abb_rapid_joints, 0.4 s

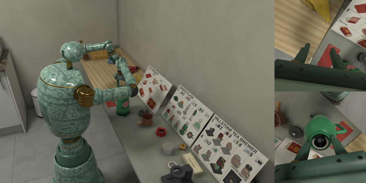R joints 90 12 -71 92 -150 137 169, 477 -17 1011, 0 0 -100, -58 81 0, 57. L joints 106 45 -84 89 -134 104 14, 612 272 1073, 37 2 -93, 6 -100 0, 58. Torso joints 296. Base. Camera -369 -1338 1908, 52 68 -51, 80 -60 1
T_ROB_R: MoveAbsJ [90.1,12.1,-70.7,91.5,-150.4,136.9,169.3], vmax, fine, tool0;
T_ROB_R: g_MoveTo 57.0;
T_ROB_L: MoveAbsJ [106.4,45.4,-84.3,88.9,-133.5,104.4,13.7], vmax, fine, tool0;
T_ROB_L: g_MoveTo 58.0;
Set_torso [296.1];
Set_base [0.0,0.0,0.0];

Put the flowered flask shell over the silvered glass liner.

T_ROB_R: MoveAbsJ [89.9,12.0,-70.7,91.4,-150.5,136.8,169.6], vmax, fine, tool0;
T_ROB_R: g_MoveTo 83.0;
Set_base [0.1,0.2,0.0];
